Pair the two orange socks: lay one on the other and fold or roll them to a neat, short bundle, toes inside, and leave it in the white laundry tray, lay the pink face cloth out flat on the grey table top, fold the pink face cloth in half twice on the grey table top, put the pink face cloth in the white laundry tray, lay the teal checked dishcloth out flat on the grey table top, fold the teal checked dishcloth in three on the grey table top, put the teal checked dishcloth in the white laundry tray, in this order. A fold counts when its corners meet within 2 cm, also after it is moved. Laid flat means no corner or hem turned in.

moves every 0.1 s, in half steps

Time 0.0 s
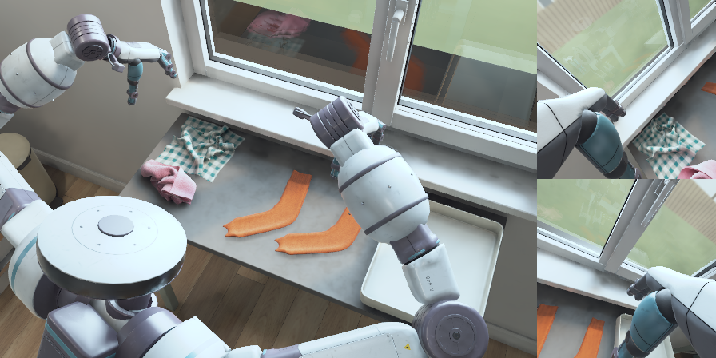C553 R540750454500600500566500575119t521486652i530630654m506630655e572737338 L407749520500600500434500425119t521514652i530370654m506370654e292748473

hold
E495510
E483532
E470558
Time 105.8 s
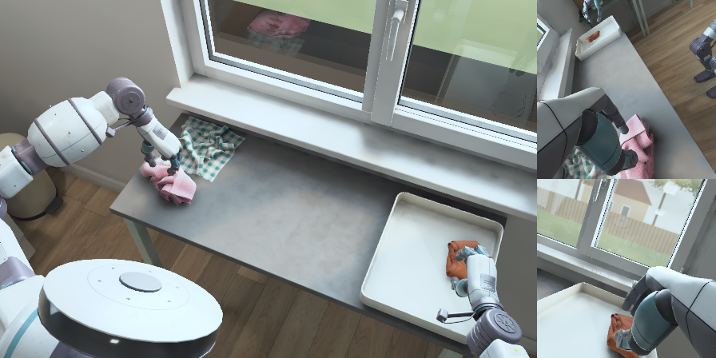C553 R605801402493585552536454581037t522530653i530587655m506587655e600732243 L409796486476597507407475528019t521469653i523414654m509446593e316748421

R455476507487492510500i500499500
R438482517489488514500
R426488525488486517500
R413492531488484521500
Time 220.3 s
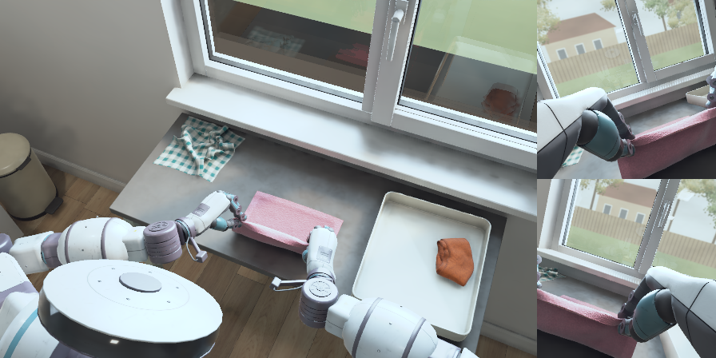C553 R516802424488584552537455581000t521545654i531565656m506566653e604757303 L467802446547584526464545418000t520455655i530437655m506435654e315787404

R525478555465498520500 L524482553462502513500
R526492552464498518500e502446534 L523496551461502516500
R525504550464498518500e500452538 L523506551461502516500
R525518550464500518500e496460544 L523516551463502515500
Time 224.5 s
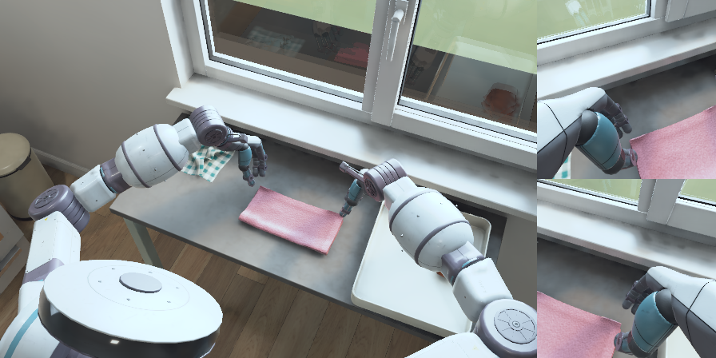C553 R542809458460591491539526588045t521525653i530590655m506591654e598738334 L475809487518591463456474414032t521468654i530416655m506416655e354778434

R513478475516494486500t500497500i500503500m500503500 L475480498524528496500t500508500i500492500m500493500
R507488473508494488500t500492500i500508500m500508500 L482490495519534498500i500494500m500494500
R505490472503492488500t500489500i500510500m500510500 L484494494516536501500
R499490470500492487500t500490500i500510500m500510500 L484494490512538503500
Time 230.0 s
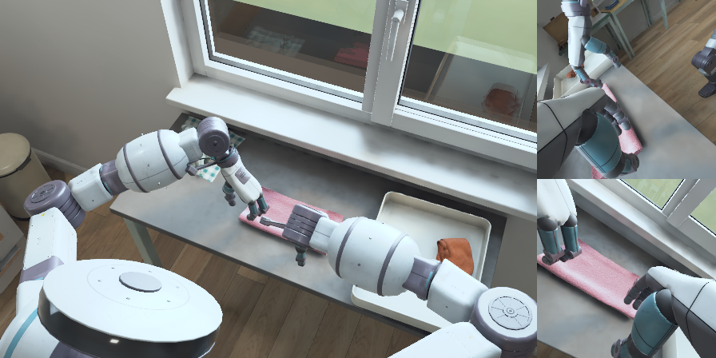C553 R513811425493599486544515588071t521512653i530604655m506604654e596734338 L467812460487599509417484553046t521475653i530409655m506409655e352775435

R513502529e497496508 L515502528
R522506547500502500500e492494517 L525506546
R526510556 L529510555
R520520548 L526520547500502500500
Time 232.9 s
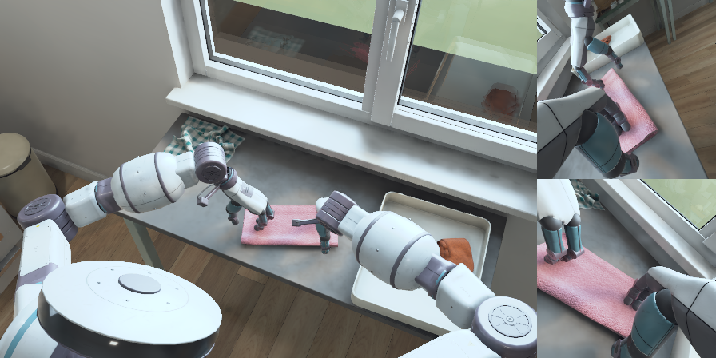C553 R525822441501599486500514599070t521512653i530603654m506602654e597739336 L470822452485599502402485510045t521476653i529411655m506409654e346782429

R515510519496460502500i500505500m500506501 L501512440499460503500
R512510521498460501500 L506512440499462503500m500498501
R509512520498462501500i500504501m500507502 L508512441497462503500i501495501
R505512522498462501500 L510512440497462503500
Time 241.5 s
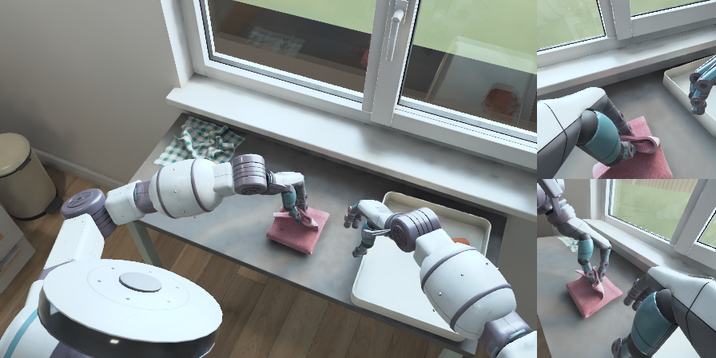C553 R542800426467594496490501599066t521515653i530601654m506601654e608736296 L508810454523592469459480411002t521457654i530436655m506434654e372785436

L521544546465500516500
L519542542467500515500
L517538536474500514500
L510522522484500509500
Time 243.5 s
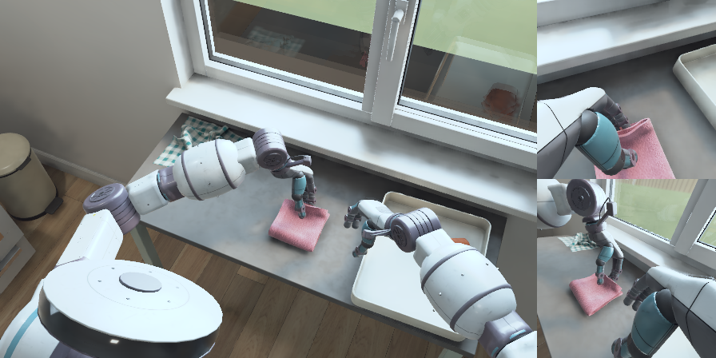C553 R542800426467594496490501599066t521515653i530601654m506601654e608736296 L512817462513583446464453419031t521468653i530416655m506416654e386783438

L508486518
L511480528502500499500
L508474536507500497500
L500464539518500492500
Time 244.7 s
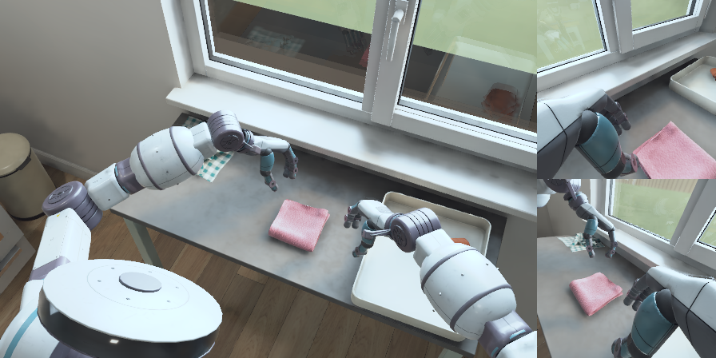C553 R542800426467594496490501599066t521515653i530601654m506601654e608736296 L494802477521592466432489428046t521475653i530409654m506409654e362778436

L429494499500540491500
L430494501500540491500
L429496499500540491500
L431496498500540491500
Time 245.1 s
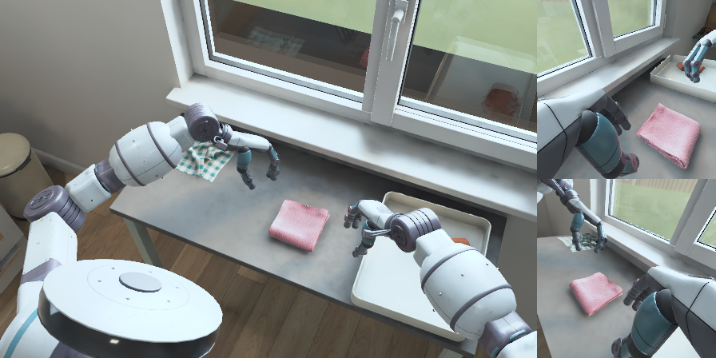C553 R542800426467594496490501599066t521515653i530601654m506601654e608736296 L479801477516591462414495450046t521475653i530409654m506409654e351778433

L431496498500538491500
L434496499501536493500e472494491
L443496500499532494500e478492495
L465496501498522496500
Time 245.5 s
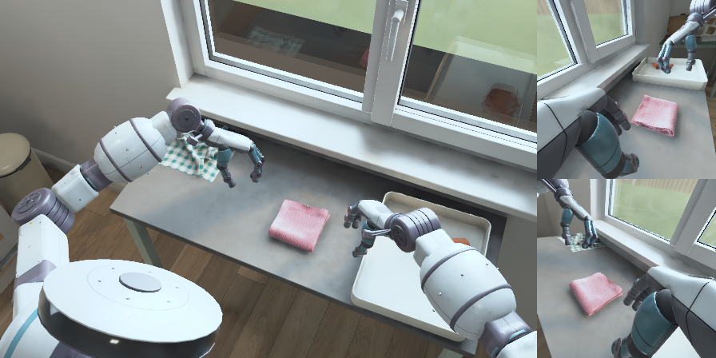C553 R542800426467594496490501599066t521515653i530601654m506601654e608736296 L467800477512591460404500471046t521475653i530409654m506409654e345777431

hold
hold
L502502499
hold
L500500500500500500500
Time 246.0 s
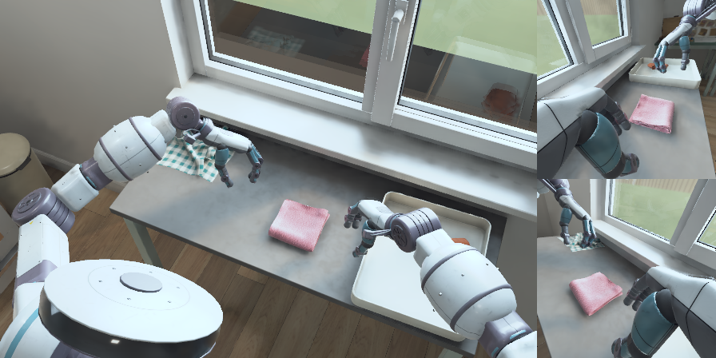C553 R542800426467594496490501599066t521515653i530601654m506601654e608736296 L466800477511591459404500473046t521475653i530409654m506409654e345777431

R486502504497502497500
R464506512494506492500 L500500500
R436512523493510485500
R412516533490514478500
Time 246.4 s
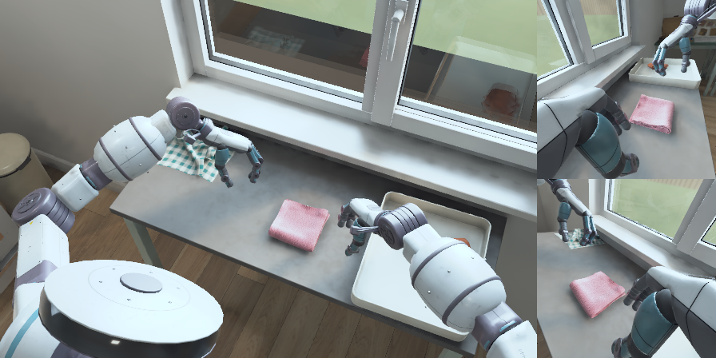C553 R536801428471596494494505600066t521515653i530601654m506601654e607735303 L466800477511591459404500473046t521475653i530409654m506409654e345777431

R397518538488518475500e474486626
R388520540488518473500e461482645
R392522538488518473500e448486651
R400524537488516475500e439492646
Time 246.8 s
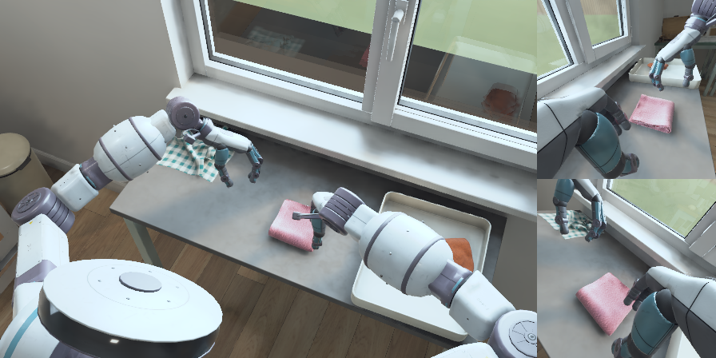C553 R516805435487598488508513599066t521515653i530601654m506601654e600733331 L466800477511591459404500473046t521475653i530409654m506409654e345777431

R419530530492514477500e443498621
R445538519495508485500e453508585
R471546509497504493500e474516545
R490548502
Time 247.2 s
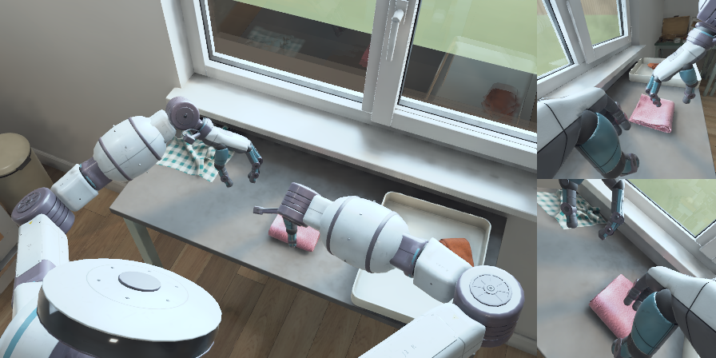C553 R503813439497599484516516597066t521515653i530601654m506601654e590734349 L466800477511591459404500473046t521475653i530409654m506409654e345777431

R500536500
R501520497
hold
hold
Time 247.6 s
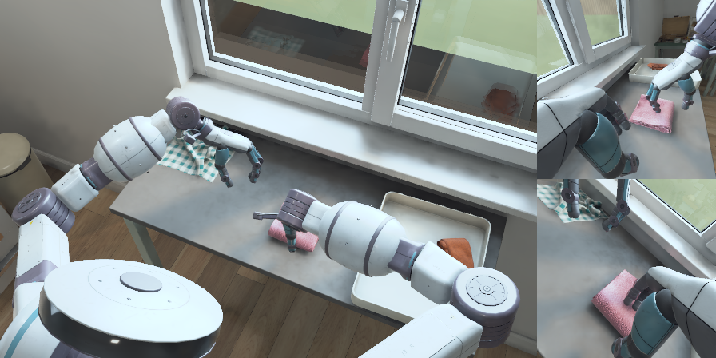C553 R503818439497599484516516597066t521515653i530601654m506601654e590737350 L466800477511591459404500473046t521475653i530409654m506409654e345777431

hold
R500502500
R500504500
R500508500
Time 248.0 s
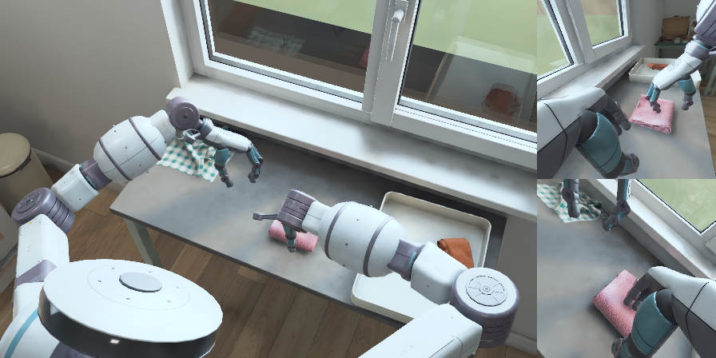C553 R503818439497599484516516597066t521515653i530601654m506601654e590737350 L466800477511591459404500473046t521475653i530409654m506409654e345777431

R500508500
R499508498
R499508498
hold
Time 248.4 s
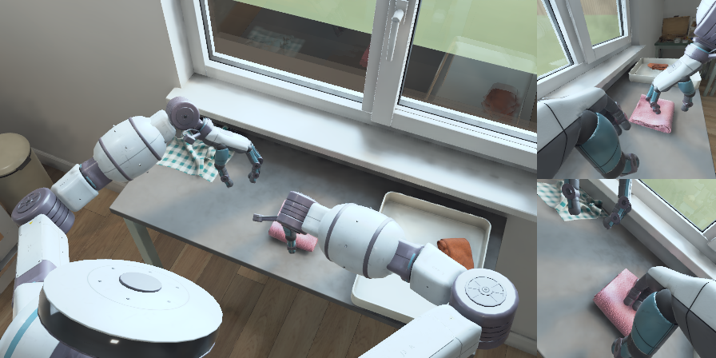C553 R503820439497599484516516597066t521515653i530601654m506601654e590738350 L466800477511591459404500473046t521475653i530409654m506409654e345777431

R500504500
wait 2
R499504498
R499506498
hold
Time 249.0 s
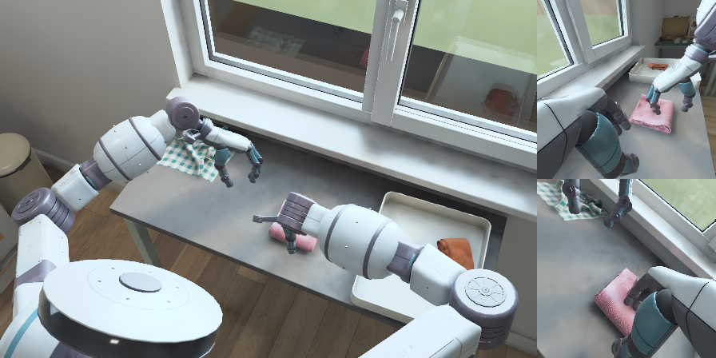C553 R503820439497599484516516597066t521515653i530601654m506601654e590739349 L466800477511591459404500473046t521475653i530409654m506409654e345777431

R500504500m501500500
R500506500
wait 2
Rm500500501
hold
R493504490i501501501
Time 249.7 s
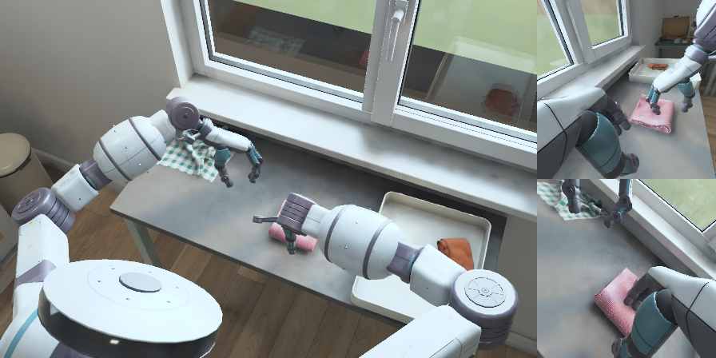C553 R503820439497599485516516597066t521515653i530601654m506601655e590739349 L466800477511591459404500473046t521475653i530409654m506409654e345777431

R482506475
R469508457
R458506442497500499500i500499500
R452504434
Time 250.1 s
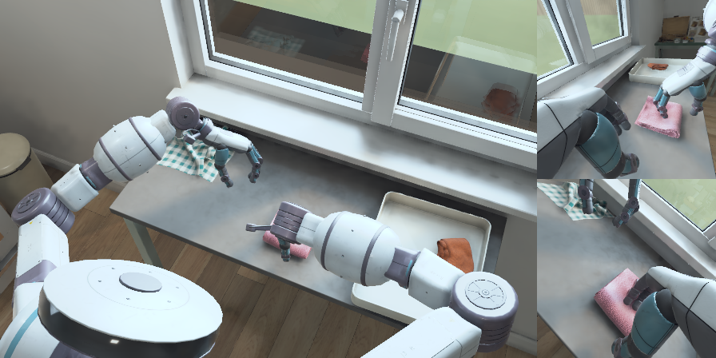C553 R498820432498599485516515597067t521515653i530602655m506602655e590740349 L466800477511591459404500473046t521475653i530409654m506409654e345777431

R449502431m499499500
R449502431i500499499
R449502431
R454502437
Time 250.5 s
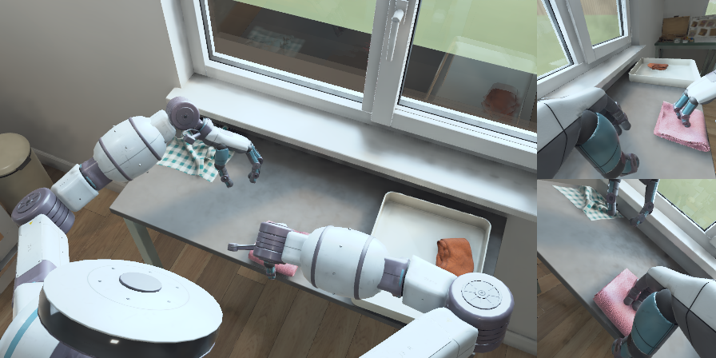C553 R488820418498599485517515597066t521515653i530601654m505602655e589743350 L466800477511591459404500473046t521475653i530409654m506409654e345777431

R462500449i500499500
R474500463
R487502482
Rm501499499
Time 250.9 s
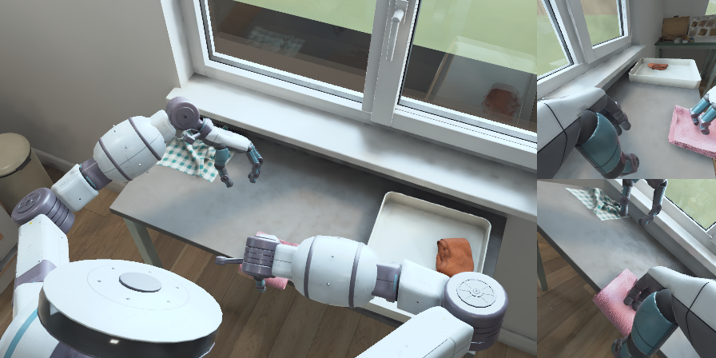C553 R483820411498599485516515597066t521515653i530601654m505601655e588746352 L466800477511591459404500473046t521475653i530409654m506409654e345777431

Ri501499500
hold
Re501492502
R500494500502500499500m500500501
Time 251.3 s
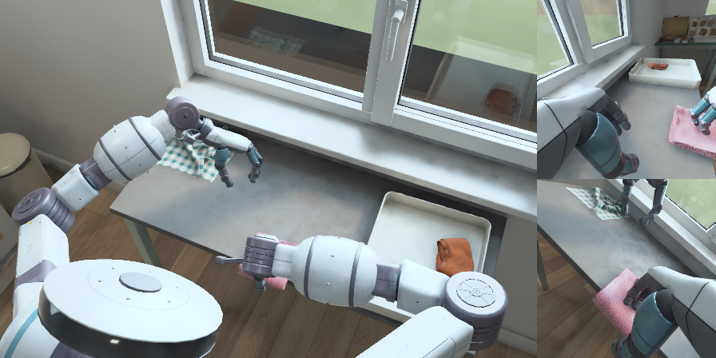C553 R483820411498599484516516597065t521515653i530601654m506600654e588745352 L466800477511591459404500473046t521475653i530409654m506409654e345777431

R499482498506500499500i500500501m500501501
R498476495514500498500
R497484493525500497500
R497496493533502496500
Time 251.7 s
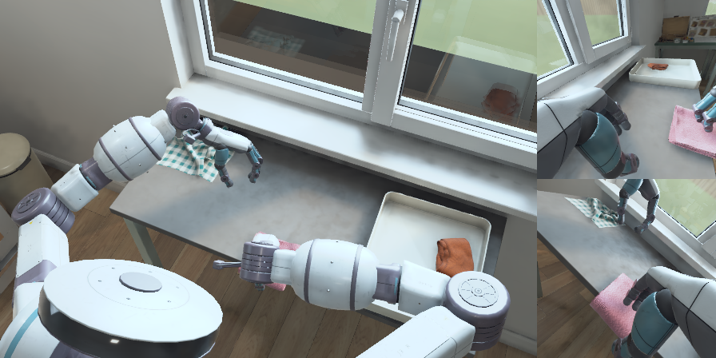C553 R482816410499600494517506598066t521515653i530601655m506601655e589745351 L466800477512591459404500473046t521475653i530409654m506409654e345777431

R494504492537502494500
R494508492539502493500i499500499
R494510492540500495500
R494512492538500496500e494546492
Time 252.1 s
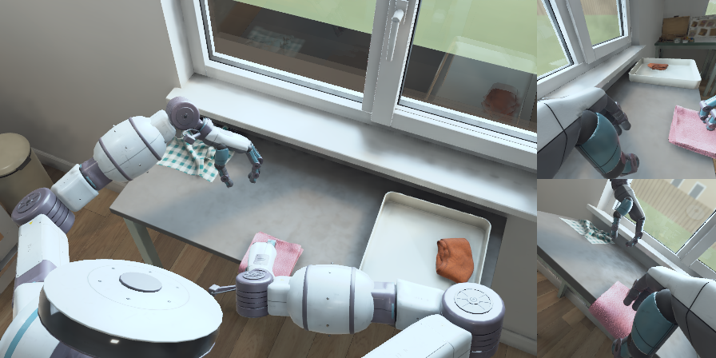C553 R481817410502598521518479596066t521515653i530600654m506601655e589753349 L466800477512591459404500473046t521475653i530409654m506409654e345777431

R494514492537502494500i500501500e490548498
R494514492539502493500e487550500
R496516491539502493500e487554495
R495516489538502496500e486554493
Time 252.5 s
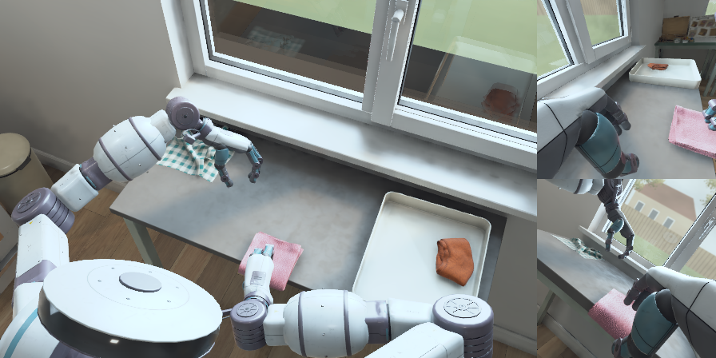C553 R481819409506589546517454587066t521515653i530601654m506601655e586763348 L466800477511591459404500473046t521475653i530409654m506409654e345777431

R495518489538502496500e484556494
R496518491539500493500e484558490
R497520493539500493500e486572474
R498520495539502493500e486582460
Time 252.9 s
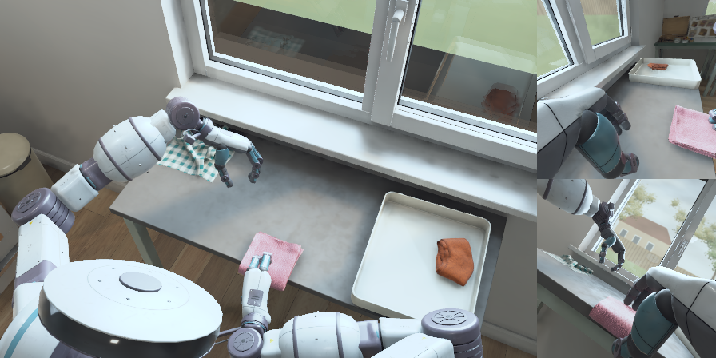C553 R480821408509573567516432572066t521515653i530601654m506601655e584775345 L466800477511591459404500473046t521475653i530409654m506409654e345777431

R498520496538502496500e486582454
R498520496538502496500e487574451
R500520500539502493500e486570449
R502518505539502493500t500503500i500497500m500497500e485564452
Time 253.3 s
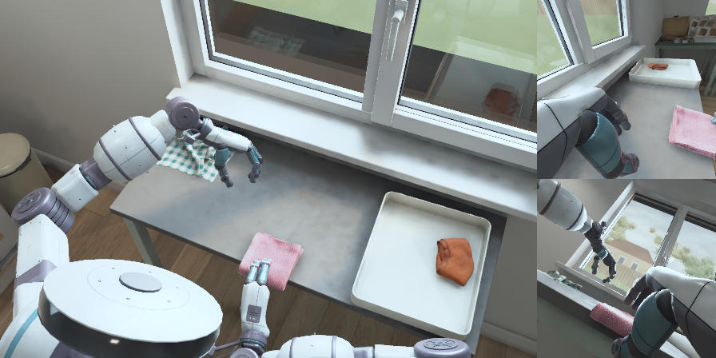C553 R479823408512553584515415551066t521515653i530601654m506601655e581790336 L466800477512591459404500473046t521475653i530409654m506409654e345777431

R506518513540500495500t500505500i500495500m500495500e485558456
R509516520535500495500i500495500m500495500e486542469
R514510531529500496500t500504500i500495500m500495500
R514504531518500496500t500504500i500495500m500495500
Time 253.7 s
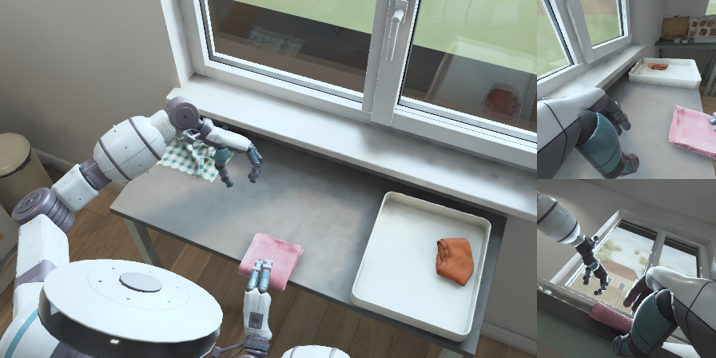C553 R481825412514531594512405529056t521519653i530596654m506596655e578799329 L466800477511591459404500473046t521475653i530409654m506409654e345777431

R508502518508500499500t500504500i500495500m500495500
Rt500504500i500495500m500495500
Rt500504500i500495500m500495500
Rt500499500i500495500m500495500
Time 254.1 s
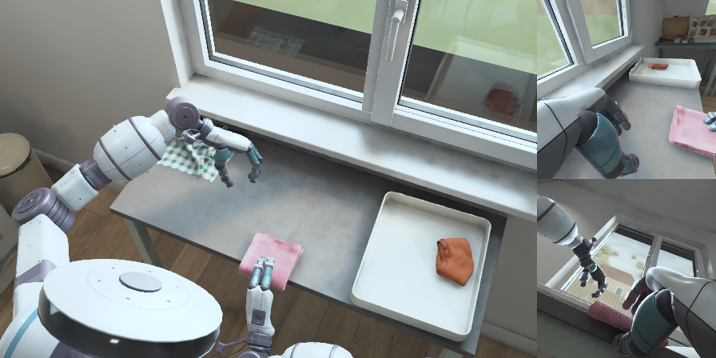C553 R482825415514527595511404526047t522522653i529589654m506589655e578799330 L466800477511591459404500473046t521475653i530409654m506409654e345777431

R499498498i500495500m500495500
Ri500495500m500495500
R499500498i500495500m500495500
R499500498i500495500m500495500
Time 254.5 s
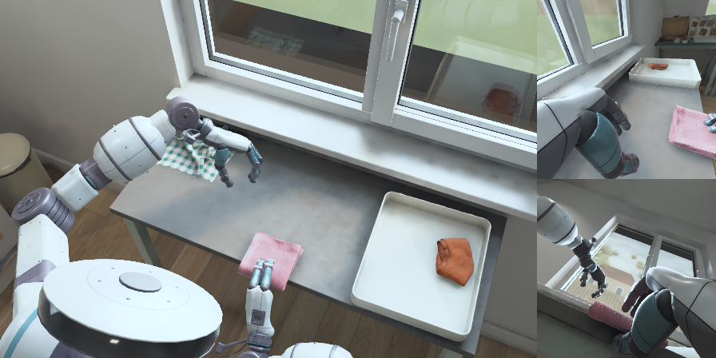C553 R482825415514527595511404526041t521521653i529583654m506583655e578799330 L466800477511591459404500473046t521475653i530409654m506409654e345777431

R499500498i500495500m500495500
R499500498i500495500m500495500
R499500498i500495500m500495500
Ri500495500m499495500
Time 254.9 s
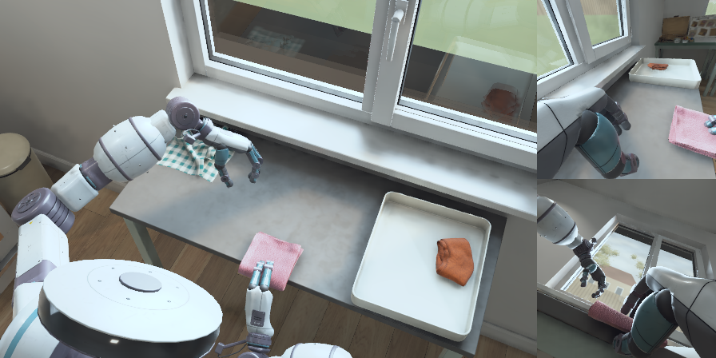C553 R482825414514527595511404526035t521521653i529577655m506577655e578799330 L466800477511591459404500473046t521475653i530409654m506409654e345777431

R499498498i500495500m499494500
Ri500495500m500494500
Ri500495500m500494500
R499500498i500495500m500494499
